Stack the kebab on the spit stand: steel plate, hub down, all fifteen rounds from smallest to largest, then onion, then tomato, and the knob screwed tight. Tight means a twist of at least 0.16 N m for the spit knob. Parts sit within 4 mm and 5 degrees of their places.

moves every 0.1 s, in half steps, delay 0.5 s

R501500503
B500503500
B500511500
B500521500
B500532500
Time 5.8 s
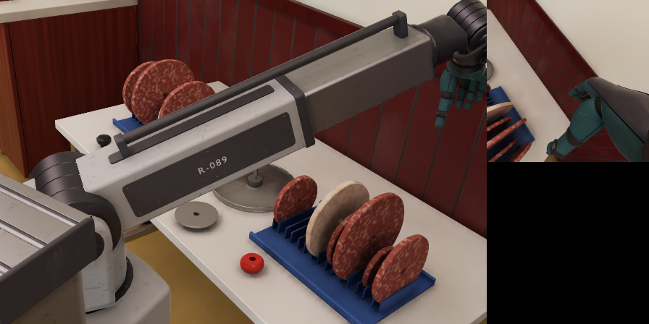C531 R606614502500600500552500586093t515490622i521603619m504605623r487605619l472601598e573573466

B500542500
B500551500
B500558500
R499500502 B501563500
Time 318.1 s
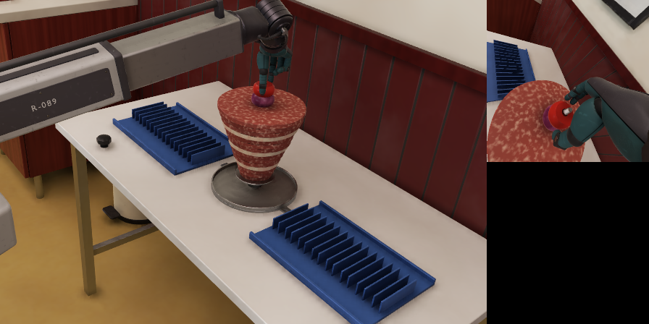C531 R523640584499600499521501598062t515509622i524585623m506586623r491531579l482532570e500594542

R409552539498510499500m500502500r500500501
R411554538500510500500
R411554538500508500500t500499500
R414554537500508500500
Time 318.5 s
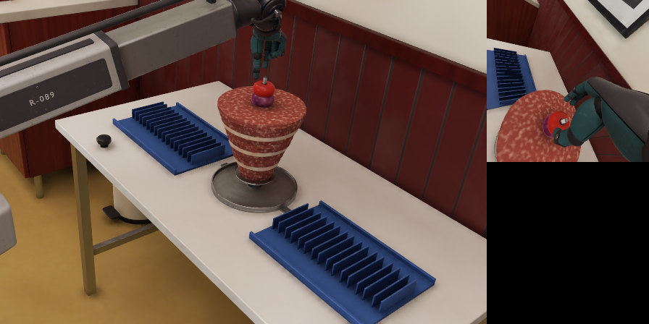C531 R518633586499600500522500598057t515511622i524583623m506584623r491531578l482532570e494588544

R413554539500508500500
R411556538500508500500
R411556538500508500500
R414558537500508500500
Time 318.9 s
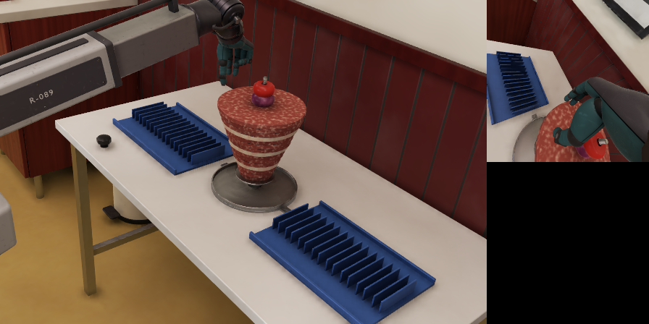C531 R497643594500600499530501595057t515512622i524584623m506584623r491531578l481533570e474597550

R414558537500508500500
R414558537500508500500
R412556536500508500500
R412556536500506500500
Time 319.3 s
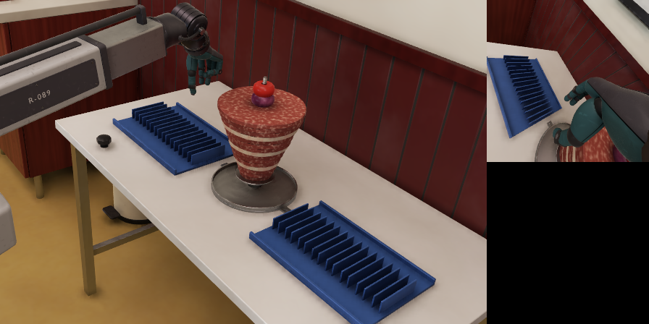C531 R480653601500600499535501594058t515511622i524584623m506584623r491531579l481533570e456607556

R414558537502506501500
R414558537502506501500
R414556537500508500500
R414558537500506500500
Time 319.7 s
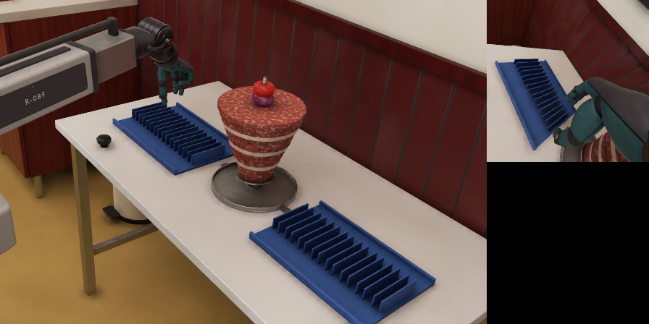C531 R459667610500600499542501591058t515511622i524584623m506584623r491531579l481533570e438617562

R415556535502506501500
R418556534502506501500
R423552533502506501500
R434544529502504501500
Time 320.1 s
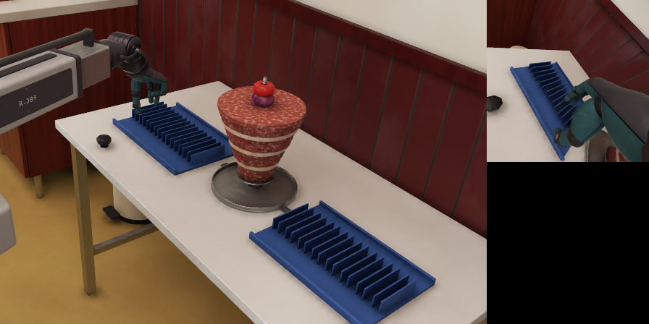C531 R441679617500600499546501589058t515511622i524584623m506584623r491531579l481533570e421627568

R451532522502504501500
R467524512
R481514506
R494504504
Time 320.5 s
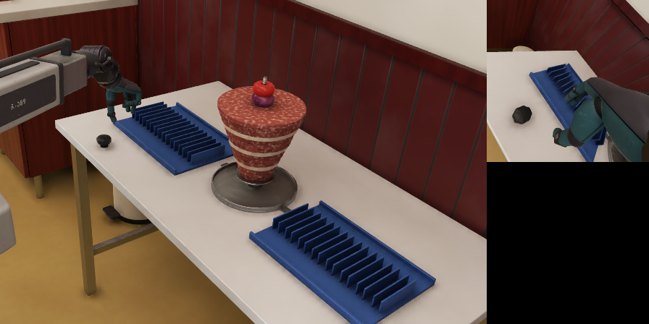C531 R422691625500600499550500586058t515511622i524584623m506584623r491531579l481533570e405637575

hold
hold
R503500499
hold
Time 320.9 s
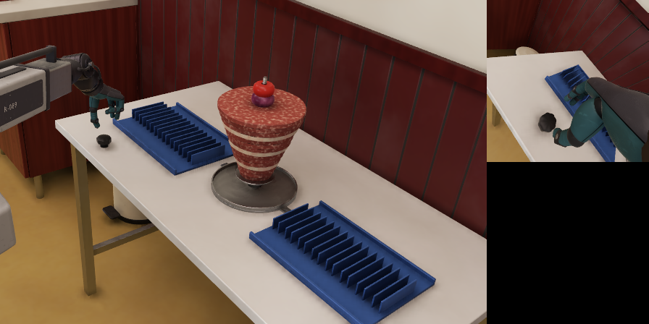C531 R411698629500600500553500585058t515511622i524584623m506584623r491531579l481533570e395644579

hold
R505500498
hold
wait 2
R502518496
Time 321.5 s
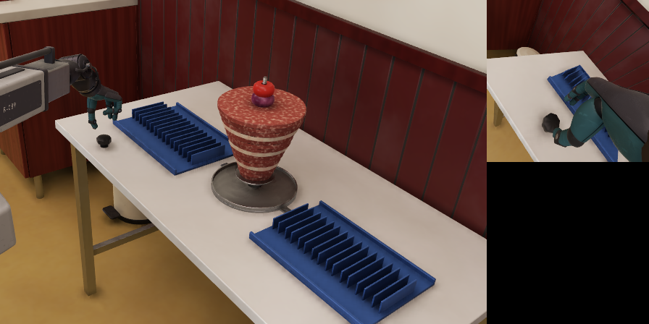C531 R409699630500600500553500585058t515511622i524584623m506584623r491531579l481533570e394644580

R501536494
R503546495
R502546496
R503544499
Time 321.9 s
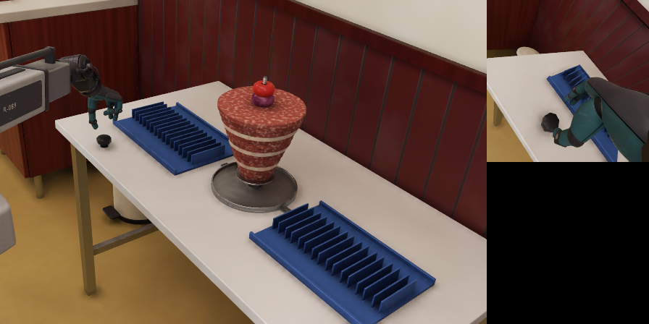C531 R410699630500600500553500585058t515511622i524584623m506584623r491531579l481533570e395644579

R502536501
R502522501
hold
hold
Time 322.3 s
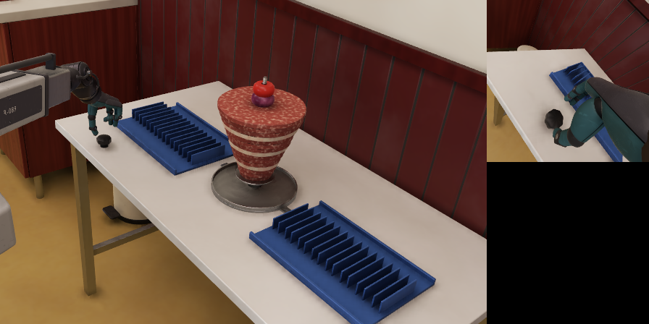C531 R410705629500600500553500585058t515511622i524584623m506584623r491531579l481533570e395649579

hold
Rt500504500i500498500m500496500
Rt500505500i500496500m500495500
Rt500505500m500495500
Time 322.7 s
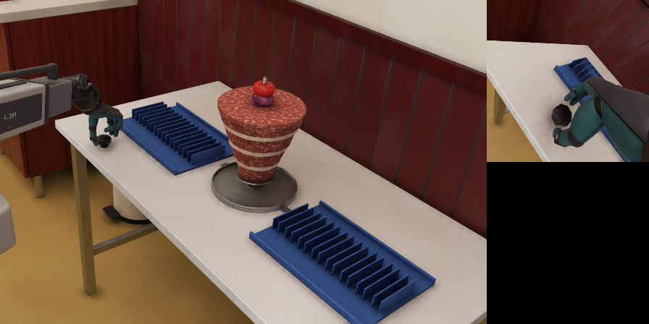C531 R410713629500600500553500585058t515511622i524584623m506584623r491531579l481533570e395656579

Ri500496500m500495500
Ri500496500m500495500
Rt500501500i500496500m500495500
Rt500501500i500495500m500495500
Rt500502500i500494500m500495500
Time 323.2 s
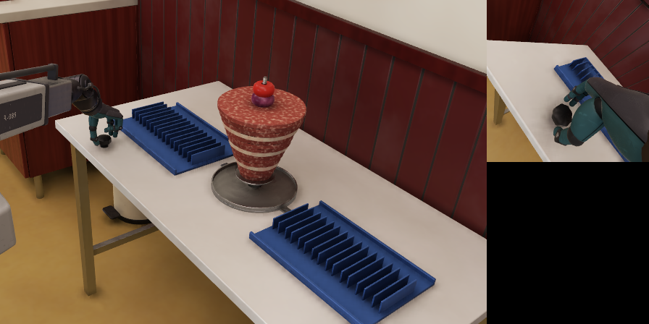C531 R410713629500600500553500585051t515515622i524581623m506580623r491531579l481533570e395656579

Rt500503500i500494500m500495500
Rt500504500i500494500m500495500
Rt499500500m500495500
Rt500505499m500498499r500500499l501500500
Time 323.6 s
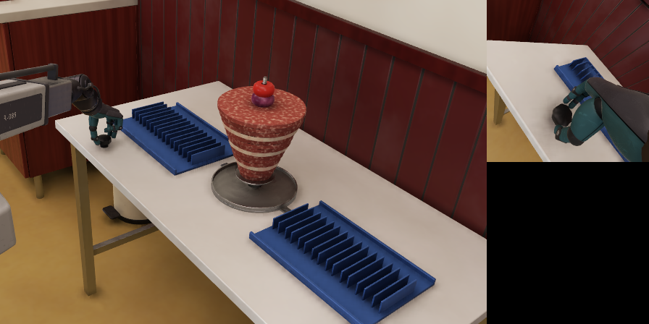C531 R410713629500600500553500585044t515517622i524577623m506574623r491531579l481533570e395656579

Rt501513497i499495499m500496498r500499497l501499498
Rt502521495i499492498m500494497r500499496l502499496
Rt502521495i499491498m499492497r500499496
Ri499488498m499490497r500499496l502499496
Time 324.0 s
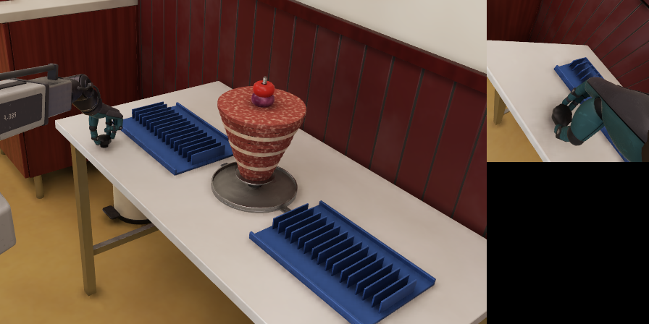C531 R410713629500600500553500585037t515518622i524571623m506570623r491531579l481533570e395656579

Rr500499496l501499496
Rr500499496
Rr500499496l501499496
Rr500499496l501500496
hold
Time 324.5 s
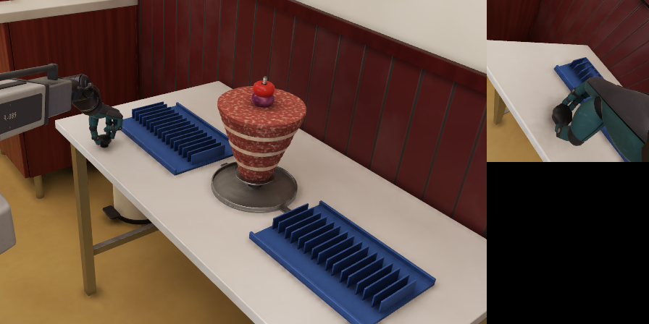C531 R410713629500600500553500585035t515520622i524571623m507569623r491530576l482532568e395656579

Ri498489498r500499496l500500498
Rr500499496l500500498
R503488499
R503464499
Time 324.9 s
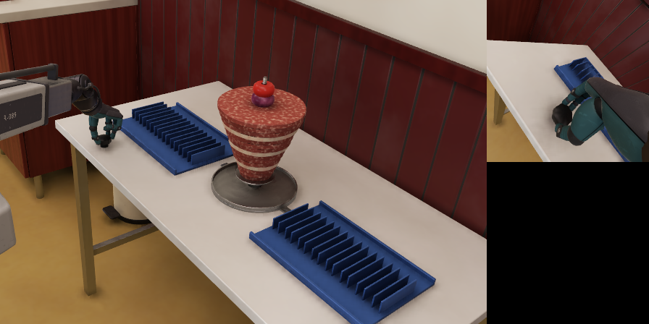C531 R410713629500600500553500585034t515520622i524570623m506568623r492529572l483530562e395656579

R506440496r500501497l500501499
R514422494499498502500
R534416486499496502500
R558416478497494501500
R575424471498492499500
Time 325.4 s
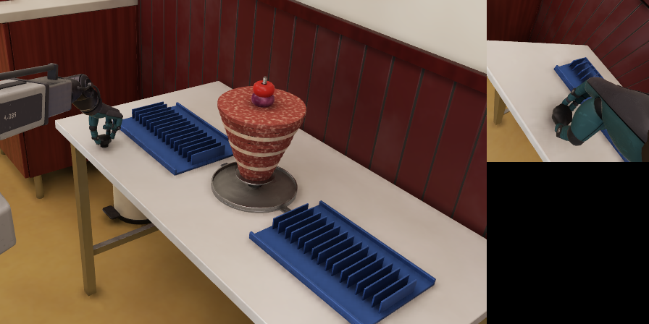C531 R410713629500600500553500585035t515520622i524570623m506568623r492528567l483530558e395655579

R585432469498490499500
R586438467500488500500
R589438467500488500500
R590438465497488501500
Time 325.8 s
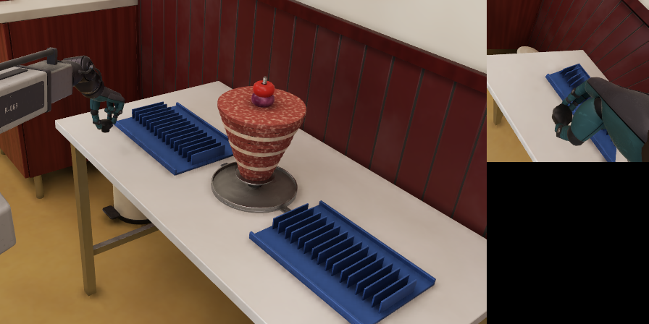C531 R412699628500600500552500585035t515520622i524570623m506568623r492528565l483531556e398642577

R591438466498490499500
R591440466500490500500
R590442465500488500500
R591442466500488500500
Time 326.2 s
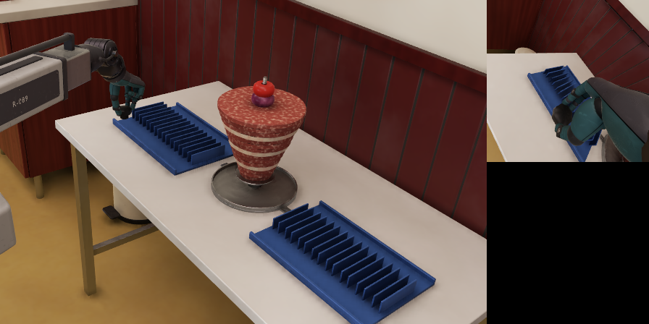C531 R427684622500600499546501589035t515520622i524570623m506568623r492529565l483531556e412630571

R591442466500488500500
R590444465500488500500
R592444464498486499500
R592444464498486499500
